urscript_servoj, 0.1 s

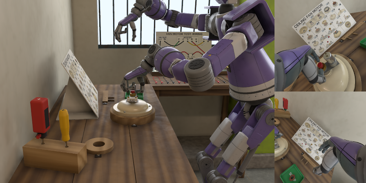R joints 112 63 -69 111 -103 78 -147, 519 -234 332, 0 0 -100, 97 25 0, 62, tips 15 8 124, 24 85 125, 6 85 125, -10 40 66. L joints 78 35 -71 114 28 -81 64, 504 51 115, 3 -1 -100, -99 14 -3, 17, tips 17 -24 106, 17 -68 108, 7 -43 69, -10 -41 61. Torso joints 457. Base. Camera 586 1306 509, -8 -95 -29, -100 8 1
servoj([1.9508, 1.1019, -1.1968, 1.9374, -1.8050, 1.3674, -2.5600]) # right
rq_move(91) # right
set_thumb([0.015, 0.008, 0.124]) # right
set_index([0.024, 0.085, 0.125]) # right
set_middle([0.006, 0.085, 0.125]) # right
set_ring([-0.010, 0.040, 0.066]) # right
servoj([1.3697, 0.6069, -1.2452, 1.9911, 0.4972, -1.4186, 1.1250]) # left
rq_move(211) # left
set_thumb([0.017, -0.024, 0.106]) # left
set_index([0.017, -0.068, 0.108]) # left
set_middle([0.007, -0.043, 0.069]) # left
set_ring([-0.010, -0.041, 0.061]) # left
set_torso([0.457])
set_base([0.000, 0.000, 0.0000])

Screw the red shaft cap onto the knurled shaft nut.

rq_move(90) # right
set_thumb([0.015, 0.008, 0.125]) # right
set_index([0.024, 0.084, 0.125]) # right
servoj([1.3705, 0.6069, -1.2446, 1.9919, 0.4982, -1.4196, 1.1248]) # left
rq_move(209) # left
set_index([0.017, -0.069, 0.108]) # left
set_middle([0.007, -0.044, 0.073]) # left
set_ring([-0.010, -0.041, 0.065]) # left
set_base([0.000, 0.000, -0.0001])
